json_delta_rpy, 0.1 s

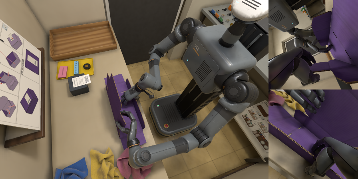R 500 -9 20, -3 -1 -100, 100 4 -3, 56, tips 17 10 124, 27 84 124, 6 81 124, -15 77 121. L 598 117 125, 58 -80 -15, 78 60 -18, 38, tips 17 -20 124, 26 -74 125, 6 -74 124, -15 -75 121. Base. Camera 617 345 857, -17 -46 -87, -96 29 4

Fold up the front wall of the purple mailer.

{"left": {"position": {"x": 9.3, "y": 0.2, "z": 1.5}, "rotation": {"roll": -1.5, "pitch": 3.3, "yaw": 1.6}, "grip": 0.43, "thumb": {"thumb_x": -0.1, "thumb_y": 1.7, "thumb_z": 0.0}, "index": {"index_x": 0.1, "index_y": -0.9, "index_z": 0.0}, "middle": {"middle_x": 0.0, "middle_y": -1.2, "middle_z": 0.0}}}
